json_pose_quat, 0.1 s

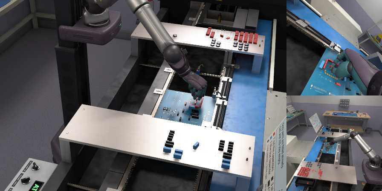R 656 -335 164, 3 1 -100, 100 -4 3, 0, tips 15 39 124, 16 55 126, 6 44 67, -10 42 59, -22 41 53. Base. Camera 823 -1840 1196, -22 79 -57, 96 27 1
{"arm": {"position": [0.656, -0.335, 0.164], "rotation": [0.006, 0.720, 0.693, 0.011], "gripper": 0.000, "thumb": [0.015, 0.039, 0.124], "index": [0.016, 0.055, 0.126], "middle": [0.006, 0.044, 0.067], "ring": [-0.010, 0.042, 0.059], "little": [-0.022, 0.041, 0.053]}, "base": [0.000, 0.000, 0.000]}

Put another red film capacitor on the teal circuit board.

{"arm": {"position": [0.654, -0.336, 0.163], "rotation": [0.006, 0.720, 0.694, 0.012], "thumb": [0.016, 0.045, 0.122], "index": [0.017, 0.048, 0.124], "ring": [-0.011, 0.042, 0.059], "little": [-0.021, 0.041, 0.053]}}
